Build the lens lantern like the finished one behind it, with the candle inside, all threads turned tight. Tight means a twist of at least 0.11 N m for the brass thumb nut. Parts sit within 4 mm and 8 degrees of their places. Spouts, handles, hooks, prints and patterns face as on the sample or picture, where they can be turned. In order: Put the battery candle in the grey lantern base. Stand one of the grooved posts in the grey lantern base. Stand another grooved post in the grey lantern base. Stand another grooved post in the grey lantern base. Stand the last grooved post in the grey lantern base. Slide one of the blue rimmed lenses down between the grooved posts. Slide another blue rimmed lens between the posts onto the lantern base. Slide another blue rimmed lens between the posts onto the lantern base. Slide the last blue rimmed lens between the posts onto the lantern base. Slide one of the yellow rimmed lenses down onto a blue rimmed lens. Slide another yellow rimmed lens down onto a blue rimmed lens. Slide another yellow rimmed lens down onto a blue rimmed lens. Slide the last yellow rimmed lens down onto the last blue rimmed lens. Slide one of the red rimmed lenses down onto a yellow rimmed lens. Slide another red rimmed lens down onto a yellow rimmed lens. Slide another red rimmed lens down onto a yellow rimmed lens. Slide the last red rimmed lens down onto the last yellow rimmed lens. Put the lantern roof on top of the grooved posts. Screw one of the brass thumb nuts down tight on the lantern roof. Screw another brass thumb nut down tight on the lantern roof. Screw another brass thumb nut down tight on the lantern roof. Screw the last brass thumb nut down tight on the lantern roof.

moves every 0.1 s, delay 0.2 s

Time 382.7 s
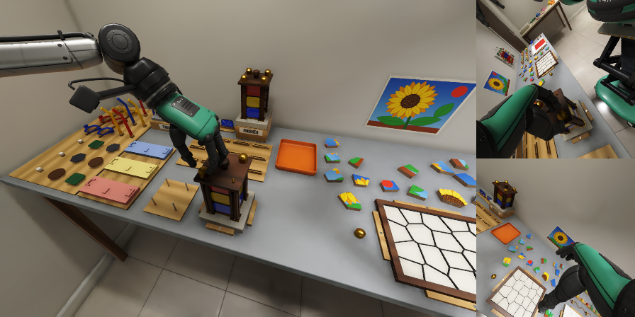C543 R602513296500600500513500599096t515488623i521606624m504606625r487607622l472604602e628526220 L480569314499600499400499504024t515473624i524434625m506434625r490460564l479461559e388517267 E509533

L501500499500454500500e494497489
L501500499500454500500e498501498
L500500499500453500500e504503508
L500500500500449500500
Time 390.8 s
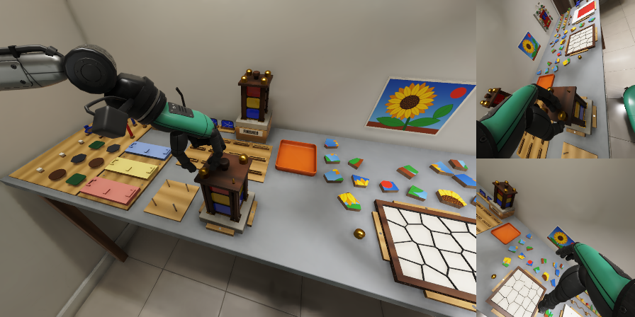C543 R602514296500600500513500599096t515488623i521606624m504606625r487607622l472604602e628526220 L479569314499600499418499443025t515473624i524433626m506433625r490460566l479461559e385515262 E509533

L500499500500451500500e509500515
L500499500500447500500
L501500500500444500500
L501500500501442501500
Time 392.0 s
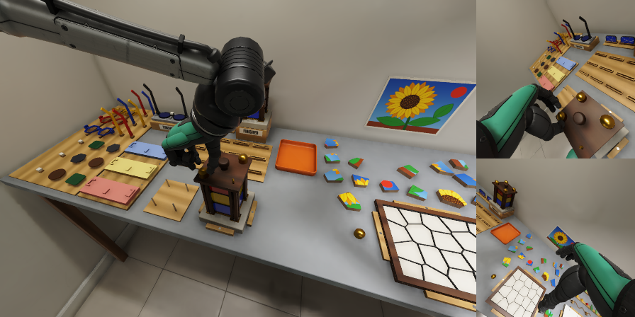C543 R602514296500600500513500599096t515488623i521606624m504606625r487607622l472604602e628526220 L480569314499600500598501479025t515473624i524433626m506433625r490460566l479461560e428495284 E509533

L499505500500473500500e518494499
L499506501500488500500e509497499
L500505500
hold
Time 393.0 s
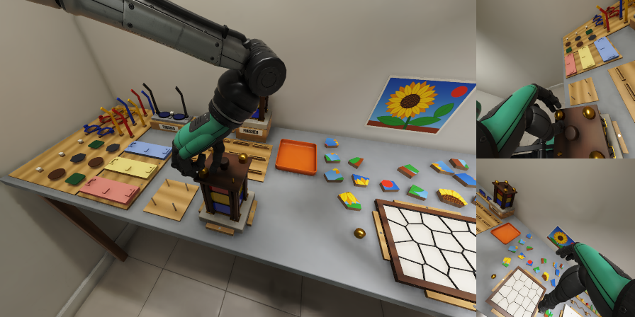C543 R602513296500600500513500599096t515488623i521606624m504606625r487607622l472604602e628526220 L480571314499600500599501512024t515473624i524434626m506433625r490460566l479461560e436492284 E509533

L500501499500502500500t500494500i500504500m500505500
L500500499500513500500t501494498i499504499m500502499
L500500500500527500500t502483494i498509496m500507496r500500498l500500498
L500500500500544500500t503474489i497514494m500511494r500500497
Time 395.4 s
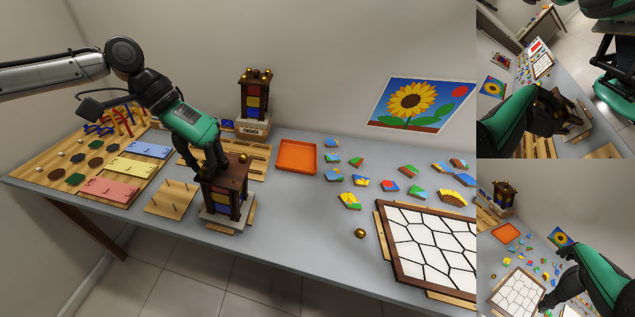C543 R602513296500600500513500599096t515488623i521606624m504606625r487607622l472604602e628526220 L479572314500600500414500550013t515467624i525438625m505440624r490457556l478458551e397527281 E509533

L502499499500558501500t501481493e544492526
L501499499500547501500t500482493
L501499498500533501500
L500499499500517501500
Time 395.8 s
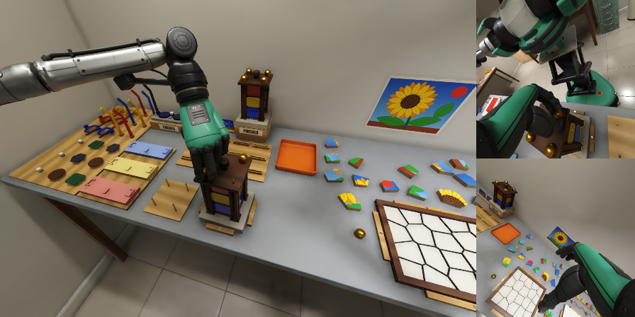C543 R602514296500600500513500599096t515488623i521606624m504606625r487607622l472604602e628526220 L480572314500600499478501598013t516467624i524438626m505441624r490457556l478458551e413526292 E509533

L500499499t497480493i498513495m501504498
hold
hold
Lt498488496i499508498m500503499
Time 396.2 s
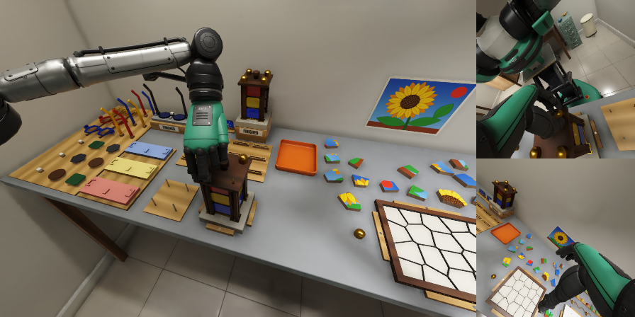C543 R602514296500600500513500599096t515488623i521606624m504606625r487607622l472604602e628526220 L480572314500600499500501600013t517468624i524438626m506441624r490457556l478458551e416526294 E509533

L499499500500498500500t500499500i500501500m500501500
L499499500500490500500t500501500i500499500m499499500e493496496
L499499500500478500500t500501500i499498500m500498500
L499500500500465500500t500501500i499498500
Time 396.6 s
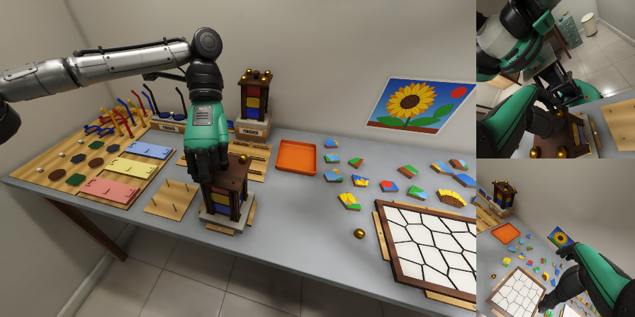C543 R602514296500600500513500599096t515488623i521606624m504606625r487607622l472604602e628526220 L480572314500600499494501600016t517469624i525437626m506440624r490457556l478458551e415526293 E509533

L499500501500456500500t500502500i500498500m500498500e468501482
L499500500500451500500i500498500
L499499500500452499500
L500500499500459499500t499500500m500498500r500502503l501502502e468501475
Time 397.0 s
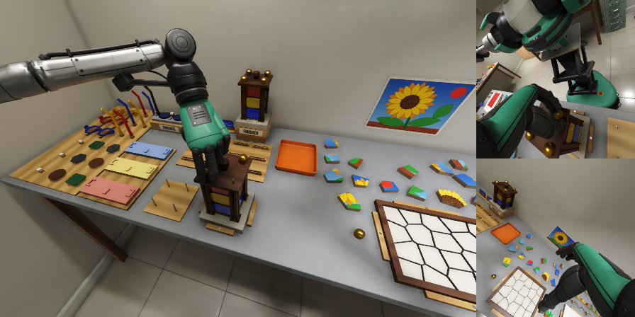C543 R602514296500600500513500599096t515488623i521606624m504606625r487607622l472604602e628526220 L480573314499600499442500581020t517471624i524435626m506438624r490457556l478458551e404526287 E509533

L500499499500468499500r500501503l500501503
L500500500500482500500t498500500m501498501r500502506l500502505
Lr500501505l500501504
Lm500499501r500501505l501501504
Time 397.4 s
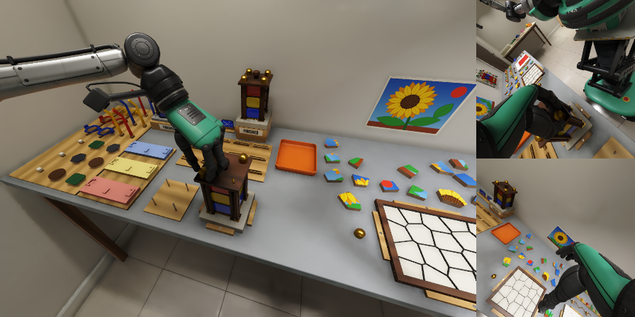C543 R602514296500600500513500599096t515488623i521606624m504606625r487607622l472604602e628526220 L480572314500600499411500547022t516472624i524434626m506435625r490459561l478460555e395526279 E509533

Lm500499500r500501503
Lr500500502
Lr500500502l500500501
Ll500500501
hold
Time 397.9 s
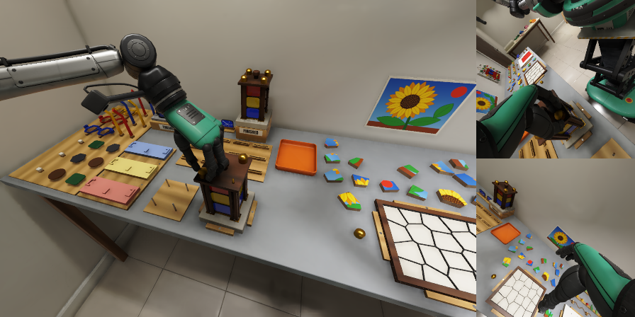C543 R602514296500600500513500599096t515488623i521606624m504606625r487607622l472604602e628526220 L480572314500600499412500547023t515472624i524434626m506434625r490460566l479461559e395526278 E509533

hold
Lt500495500i500507499m500505500
hold
Lt500495500i500506500m500505500
Lt500498500i499501500m500501500
Lt501487496i498507498m500505498r500500498l500500499
Lt503475490i498512495m499510495r500500497l501500497
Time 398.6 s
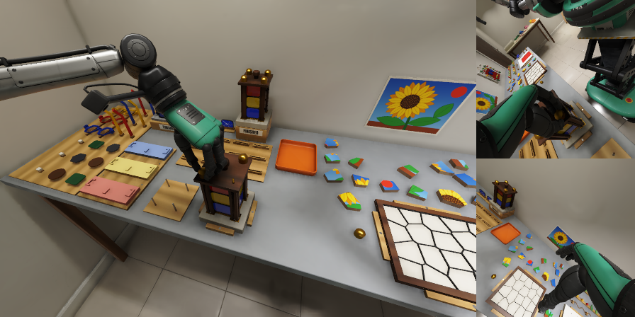C543 R602514296500600500513500599096t515488623i521606624m504606625r487607622l472604602e628526220 L480572314500600499412500547017t515470625i524438626m506439625r490460566l479461559e395526279 E509533

Lt503471488i498514494m499511494
Lt502480493i498511496m500507497r500500497l501499497
L501499500501502500500t502480493m500507497r500500497
L501499500501506500500r500500497l500500498
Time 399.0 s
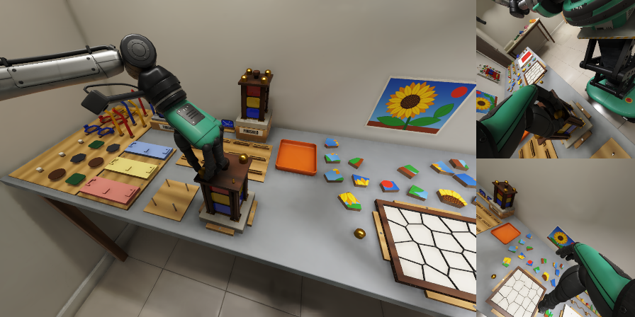C543 R602514296500600500513500599096t515488623i521606624m504606625r487607622l472604602e628526220 L480572314500600499412500547013t515468624i524438625m506441624r490460563l479460556e395526278 E509533

L501499500500513500500t502480493m500506497r500500497l500500498
L501499499500519500500t502478492i498513496m500507497l500500498
L501499499500522500500t502480493i498512496m500506497r500499497l500499498
L500499499500522500500l500499498e515498512
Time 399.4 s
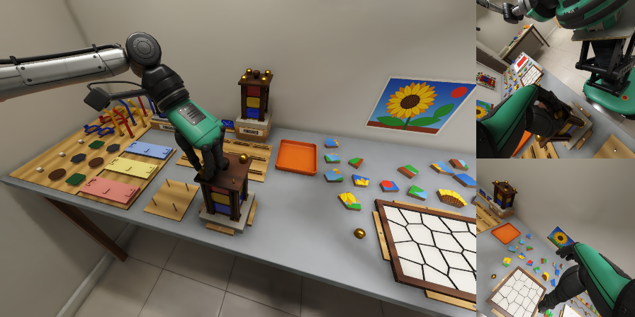C543 R602514296500600500513500599096t515488623i521606624m504606625r487607622l472604602e628526220 L480572314500600499420500560013t516468624i523438626m506441624r490460559l479460553e398526281 E509533

L500499499500517500500t500478491i498514495m500506497
Lt499476490i498516494m500506497r499499499l500499499
L499499499500503500500t498474489m500506497
Li498517494r499499499
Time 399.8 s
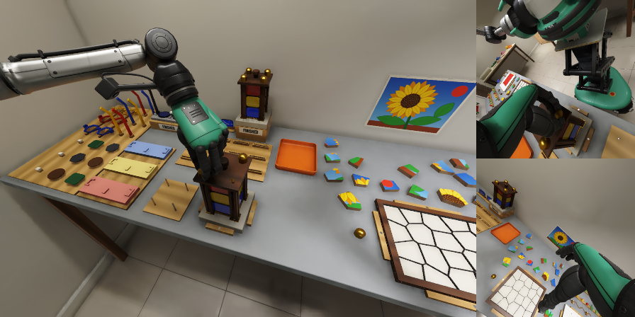C543 R602513296500600500513500599096t515488623i521606624m504606625r487607622l472604602e628526220 L480572314500600499436501577013t519467624i523437626m506443624r490459557l478459551e402525285 E509533

Lt497474489m500507497r500499499
L500499498500501501500
L499499498500507501500
L499499498500515500500t496475490m500506497
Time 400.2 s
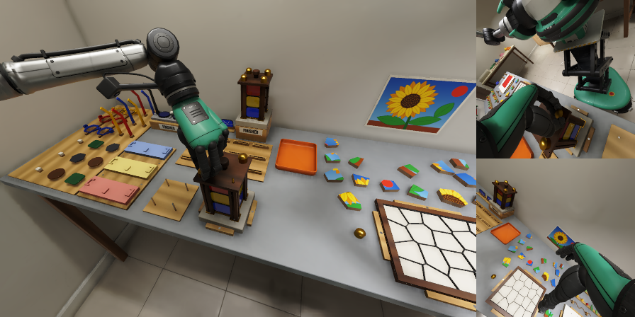C543 R602513296500600500513500599096t515488623i521606624m504606625r487607622l472604602e628526220 L480572314500600499437501578012t518467624i524437626m506443624r490458556l478458551e402526285 E509533

L499499498500520500500
L499499499500522501500t496477490i498516494m500505497e517496510
L499499499500520501500
L499499499500516500500t498478492i497515495m500505498
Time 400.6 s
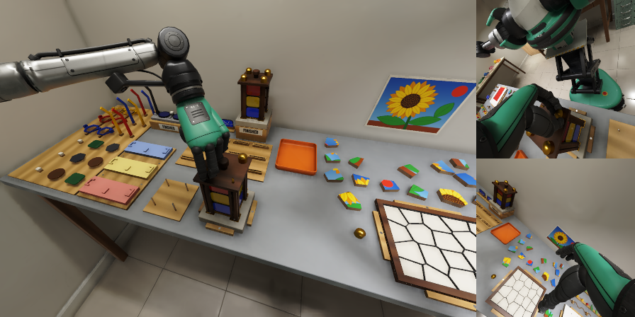C543 R602513296500600500513500599096t515488623i521606624m504606625r487607622l472604602e628526220 L480572314500600499460501592012t516467624i525437626m506442624r490458556l478458551e407526289 E509533

L499499499500509500500
Lt498478491i497516494
Lt502477492i497518494m500506498
Lt502478492
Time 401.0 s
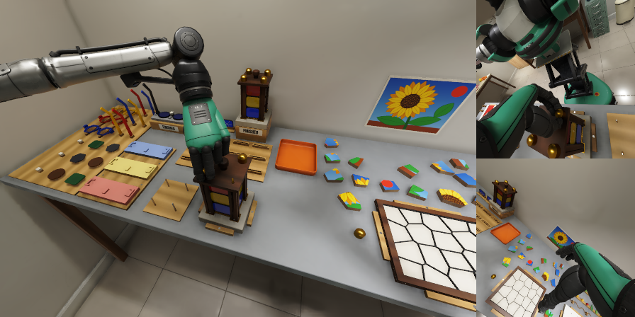C543 R602514296500600500513500599096t515488623i521606624m504606625r487607622l472604602e628526220 L480572314500600499470501595010t512466624i524438626m506443624r490458556l478458551e410525291 E509533

hold
Lt503480493i497515495m500504499
Lt503482494i498514496m500502499
Lt501491497i499507498m500501499
Lt499500500i500501500m500500499
Lt500501500i499499500m500499500
Lt500501500i499499500m500499500
Lt500501499i500498499m500498500
Lt500502500i500498500m500497500
Lt501508500i500493499m500489500r500500503l500502502
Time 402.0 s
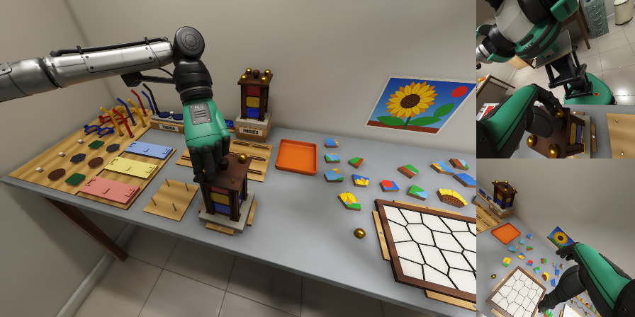C543 R602514296500600500513500599096t515488623i521606624m504606625r487607622l472604602e628526220 L480572314500600499471501596015t512469624i524435626m506442624r490458556l478458551e410525291 E509533

Lt502511500i500492499m501483500r500501504l501502503
Lt502508500m501487500r500503504l501502505
Lt502504500m500495501r500501505l500500504
Lm500501501r500501505l500500502
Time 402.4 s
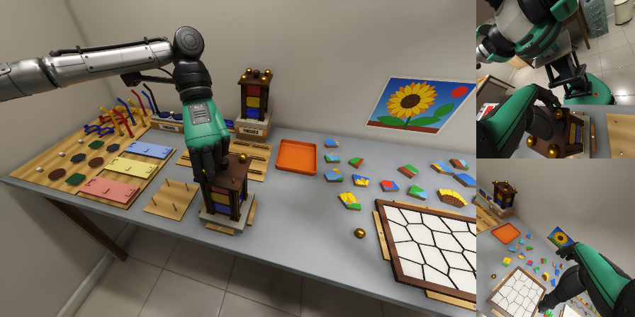C543 R602514296500600500513500599096t515488623i521606624m504606625r487607622l472604602e628526220 L480572314500600499470501596036t514478624i524428625m506426624r490459560l479460554e410525291 E509533

Lr500500504l500500502
Le500505501
Li499501500r500500502l500500502e498514501
L500500499r500500501e500522503
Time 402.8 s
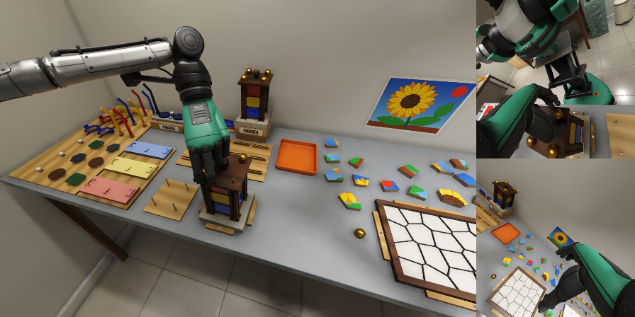C543 R602514296500600500513500599096t515488623i521606624m504606625r487607622l472604602e628526220 L480572314500600499470501595038t515479624i524427625m506427625r490460565l478461557e410526291 E509533

Le501526503
Ll501500501e502526503
L501500500e504526503
Le505526502
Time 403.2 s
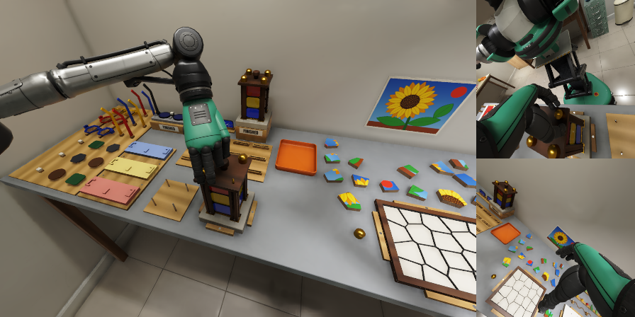C543 R602514296500600500513500599096t515488623i521606624m504606625r487607622l472604602e628526220 L480572314500600499470501595037t515479624i523428625m506427625r490460566l478461559e410536292 E509533

L501495500e507523502
L500485499e506512502
L501476499
L504471498500498500500
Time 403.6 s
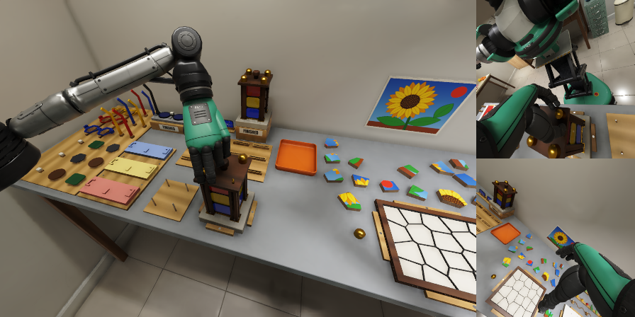C543 R602514296500600500513500599096t515488623i521606624m504606625r487607622l472604602e628526220 L480570314500600499470501595037t515479624i523428625m506427625r490460566l479461559e413544293 E509533

L513477497500494500500
L527491493500487500500
L541505489500480500500
L552514487500474500500e511504504
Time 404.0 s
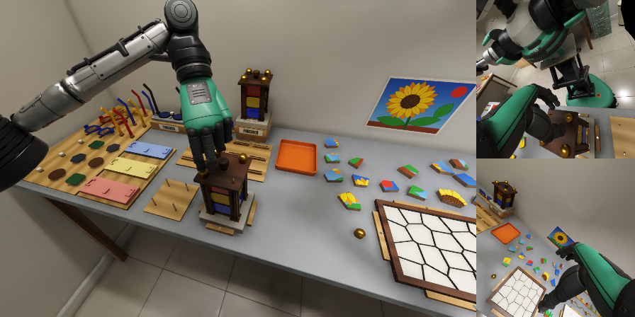C543 R602514296500600500513500599096t515488623i521606624m504606625r487607622l472604602e628526220 L483561313500600499465501594037t515479624i523428625m506427625r490460566l479461559e416541294 E509533

L558517488500470499500e511504504
L561518489501468499500e515504505
L562519491501467499500e517505506
L562519493500466498500e519502506
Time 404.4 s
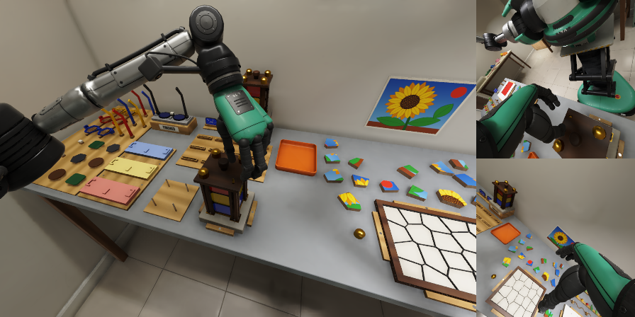C543 R602514296500600500513500599096t515488623i521606624m504606625r487607622l472604602e628526220 L504567309499600499434500575037t515479624i523428625m506427625r490460566l479461559e421543296 E509533

L561520495500464498500
L560520496501462498500
L560522497501459499500
L559524498501456499500
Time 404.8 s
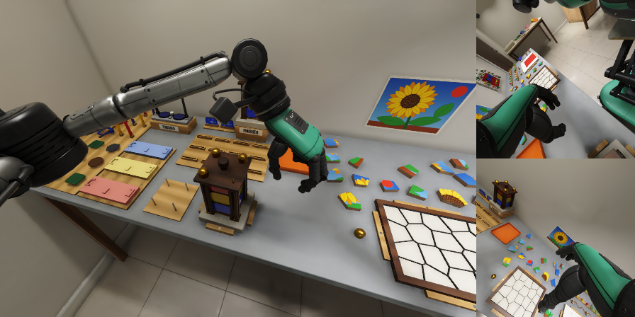C543 R602514296500600500513500599096t515488623i521606624m504606625r487607622l472604602e628526220 L532576307499600499404499528037t515479624i523428625m506427625r490460566l479461559e430543299 E509533

L556526497501454499500
L551526496501453498500
L545527495501453499500e553497497
L539527493501452499500e557501492
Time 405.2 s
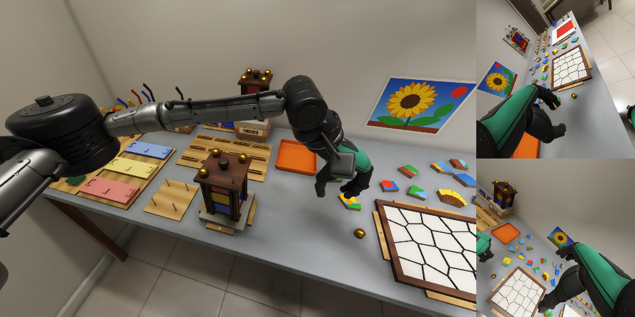C543 R602514296500600500513500599096t515488623i521606624m504606625r487607622l472604602e628526220 L552585307499600499403498474037t515479624i523428625m506427625r490460566l479461559e447541301 E509533

L533528491501454499500e558517487
L526533488502459499500e552528483
L517536489501469500500e541535481
L509533493501482500500e523533484
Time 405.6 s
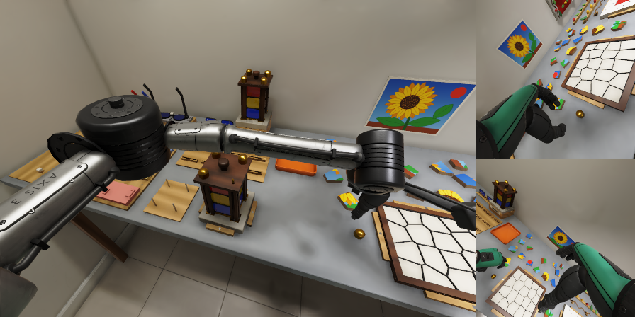C543 R602514296500600500513500599096t515488623i521606624m504606625r487607622l472604602e628526220 L568598304500600499444499417037t515479624i523428625m506427625r490460566l479461559e469546297 E509533

L503526497501492500500e509527489
L500514499e502515495
hold
hold
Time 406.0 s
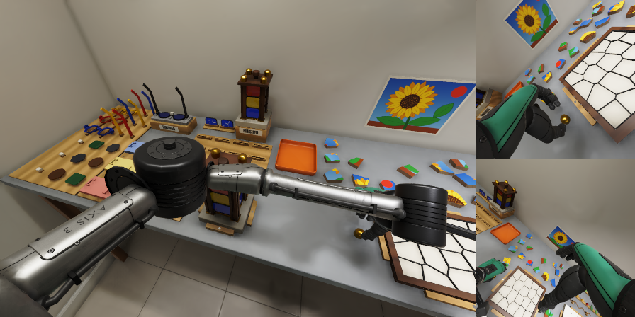C543 R602514296500600500513500599096t515488623i521606624m504606625r487607622l472604602e628526220 L571608302500600500458500409037t515479624i523428625m506427625r490460566l479461559e475556292 E509533

hold
hold
L499505499t500499500m500502500
L498511499499500500500t500494500i500506500m500507500e498511497
L498514499t500489500i500511500m500512500
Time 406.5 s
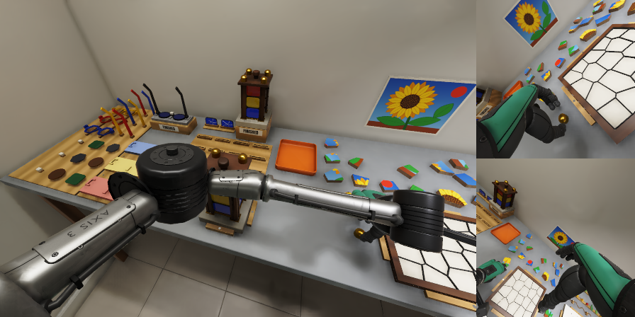C543 R602514296500600500513500599096t515488623i521606624m504606625r487607622l472604602e628526220 L571608302500600500458500409037t515479624i523428625m506427625r490460566l479461559e475557292 E509533

L499512500t500489500i500511500m500512500
L500507500t500491500i500504500m500506499
L500503500t500503500i500504500m500501499
Lt500498499i500501500m500502499
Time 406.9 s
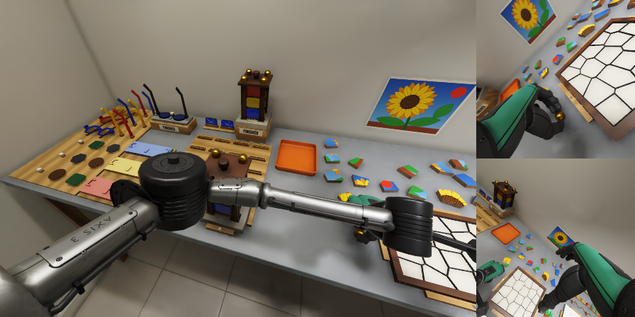C543 R602514296500600500513500599096t515488623i521606624m504606625r487607622l472604602e628526220 L570614302500600499458499409016t515470625i523438625m506439626r490460566l479461559e475561291 E509533

Lt501494498i500503499m500504499r500500498l500500498
Lt501488497i499504499m500505499r500500497
L500498500t501489497r500500497l501500497
L500489500t501489497i499505498m500505498r500500497
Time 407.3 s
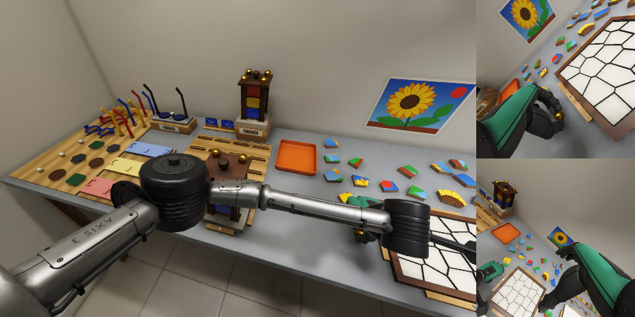C543 R602514296500600500513500599096t515488623i521606624m504606625r487607622l472604602e628526220 L570614302500600499458499409016t515470624i524439625m506440625r490460565l479460558e475561291 E509533

L500476501m499506498r500500497l501500498
L498463502500498500500r500500497l500500498
L492456505500494500500r500500497l500500498
L478456512500485500500e492471511
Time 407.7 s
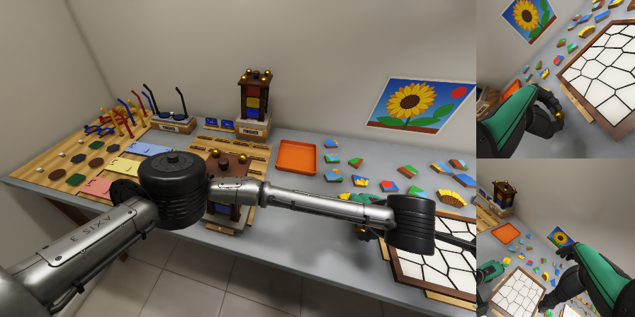C543 R602514296500600500513500599096t515488623i521606624m504606625r487607622l472604602e628526220 L570608302500600499459499409015t515469624i523439625m506440625r490460561l479460555e475558292 E509533

L463462520500475500500t500490497r500499497l500499498e485461515
L451469524500467501500e480459514
L444475524499463501500e477462511
L441477521499461500500r499499499l500499498e475461509
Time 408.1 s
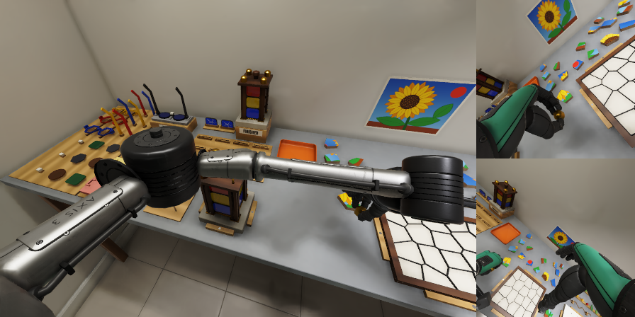C543 R602514296500600500513500599096t515488623i521606624m504606625r487607622l472604602e628526220 L557590308500600500488500401014t515469624i523439625m506441625r490460558l479460553e469545297 E509533

L439478516500459500500e474458506
L438478512500458501500e477452501
L439476508499456501500i499506498m501504498r500498499e478448496
L439474503499454501500e479449492
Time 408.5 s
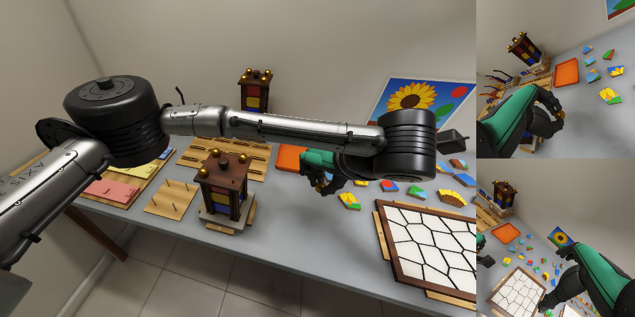C543 R602514296500600500513500599096t515488623i521606624m504606625r487607622l472604602e628526220 L533581314501600500542500409014t515468624i524438625m505441625r490459557l478459551e459528299 E509533

Re500500498 L440473498499452501500e479451488
L443472494499451502500e481450483
L449475490499451502500e484453479
L459478489499454501500e489457477
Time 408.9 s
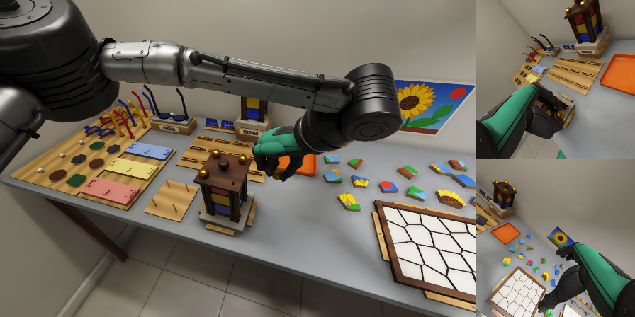C543 R602514296500600500513500599096t515488623i521606624m504606625r487607622l472604602e628526220 L512572314501600500584500446014t515469624i524438625m506441625r490457556l478459551e449509295 E509533

L469486489499460501500e493466479
L481500492499473501500e502475483
L490513496500486501500e509482486
L496513499500494500500e509490492
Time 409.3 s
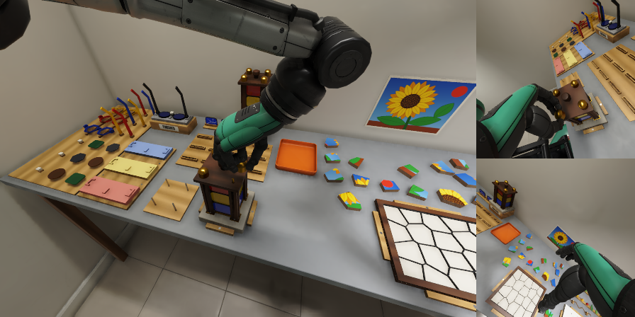C543 R602514296500600500513500599096t515488623i521606624m504606625r487607622l472604602e628526220 L497565309500600500600500504014t515469624i524438625m507441625r490457556l478459551e447494287 E509533

L499505500500498500500
hold
hold
hold
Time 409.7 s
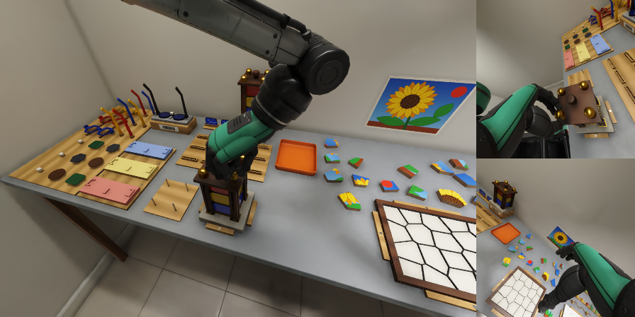C543 R602514296500600500513500599096t515488623i521606624m504606625r487607622l472604602e628526220 L496569309499600500600501509014t515469624i524438625m507441625r490457556l478459551e449491285 E509533

hold
L499500499
L498501498
L498501498
hold
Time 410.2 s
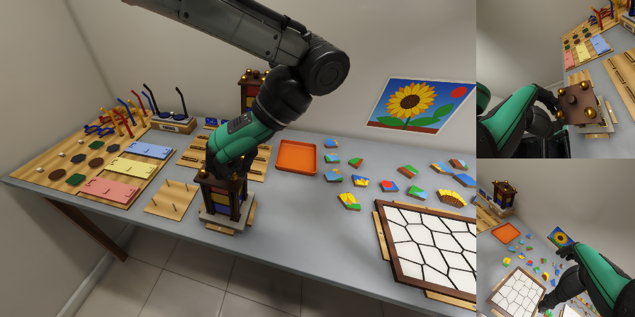C543 R602514296500600500513500599096t515488623i521606624m504606625r487607622l472604602e628526220 L495569308499600500600501509014t515469624i524438625m507441625r490457556l478459551e448491285 E509533

hold
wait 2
L500501500e503498498
L500503499e504498498
L500505499e503498498
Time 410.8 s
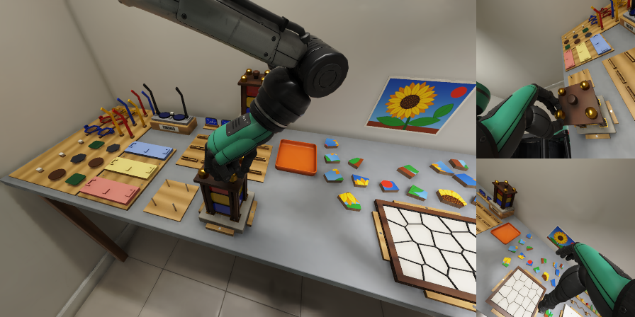C543 R602514296500600500513500599096t515488623i521606624m504606625r487607622l472604602e628526220 L495569308499600500600501509014t515469624i524438625m507441625r490457556l478459551e449491284 E509533

L500505500
hold
hold
hold
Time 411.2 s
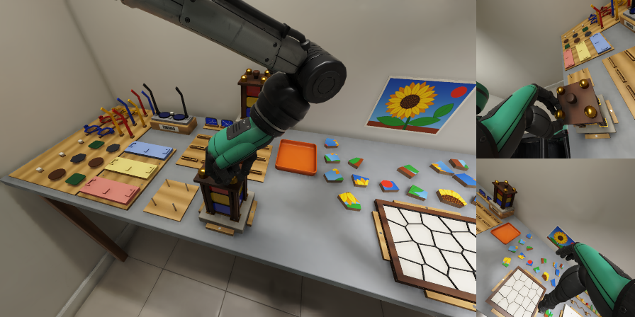C543 R602514296500600500513500599096t515488623i521606624m504606625r487607622l472604602e628526220 L495571308499600500600501509014t515469624i524438625m507441625r490457556l478459551e450490284 E509533

hold
hold
L500503500
L500505500500502500500
